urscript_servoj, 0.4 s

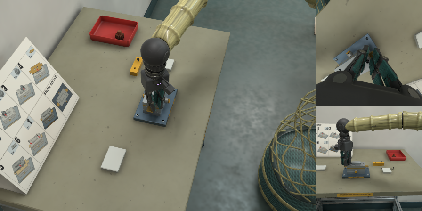R joints 112 4 67 65 118 82 -54, 866 141 95, 1 -1 -100, 95 32 0, 14. Torso joints 504. Camera 931 1039 1132, -6 -65 -76, -100 8 0
servoj([1.9467, 0.0715, 1.1746, 1.1324, 2.0602, 1.4272, -0.9496])
rq_move(224)
set_torso([0.504])

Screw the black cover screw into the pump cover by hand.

servoj([1.9605, 0.0455, 1.1243, 1.0879, 2.1131, 1.4138, -0.4863])
rq_move(255)
